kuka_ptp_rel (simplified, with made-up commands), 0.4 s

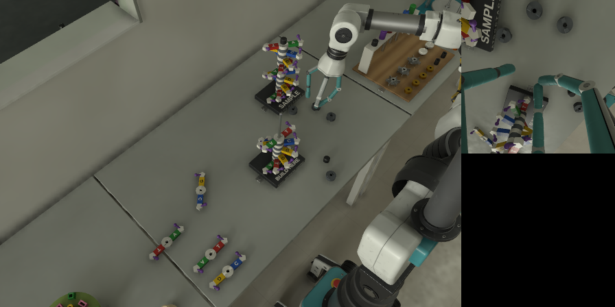R joints 110 75 -107 103 -79 80 36, 487 -326 902, 3 18 -98, -99 16 0, 27, tips 0 -47 199, 6 3 200, -6 4 200. Torso joints 289. Base. Camera 35 449 1936, 42 -35 -84, -70 -71 -6

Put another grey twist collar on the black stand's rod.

PTP_REL {A1 -2.63, A2 0.08, A3 0.23, A4 0.45, A5 -3.95, A6 -6.92, A7 23.47}
GRIP(26.2)
